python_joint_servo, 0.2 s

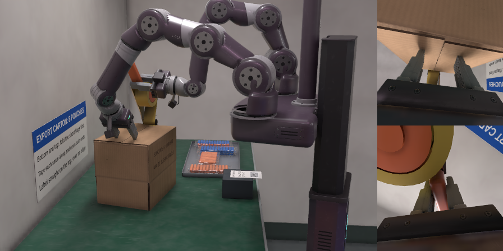R joints -21 20 49 102 14 -85 -42, 554 -62 416, 99 11 6, -4 77 -64, 26. L joints 3 55 8 84 -120 -52 44, 533 60 252, 4 -68 -73, 100 6 0, 58. Torso joints 828. Base. Camera -233 1458 658, 35 -91 -23, -93 -36 0
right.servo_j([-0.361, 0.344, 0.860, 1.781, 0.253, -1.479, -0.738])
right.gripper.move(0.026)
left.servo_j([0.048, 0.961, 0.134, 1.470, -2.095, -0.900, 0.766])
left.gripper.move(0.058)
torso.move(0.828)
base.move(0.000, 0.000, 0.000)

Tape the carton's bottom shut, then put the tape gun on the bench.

right.servo_j([-0.376, 0.354, 0.859, 1.772, 0.256, -1.478, -0.752])
right.gripper.move(0.000)
left.servo_j([0.045, 0.969, 0.137, 1.468, -2.098, -0.887, 0.769])
left.gripper.move(0.060)
